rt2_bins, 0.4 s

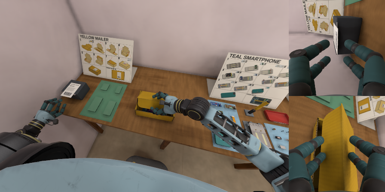R 421 17 143, 35 70 -62, 87 1 49, 45, tips 18 -31 131, 19 31 131, -19 31 131, -19 -31 131. L 340 588 81, 99 -3 -13, -13 0 -99, 26, tips 19 21 131, 19 -21 131, -19 -21 131, -19 21 131. Base. Head 12 55. Camera 122 17 628, 56 12 -82, 21 -98 0

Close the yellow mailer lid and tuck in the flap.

0 125 128 107 129 131 128 153 128 128 128 128 128 128 128 128 128 128 128 127 128 128 128 128 128 128 196 128 128 128 128 128 128 128 128 128 128 128 128 128 128 128 128 128
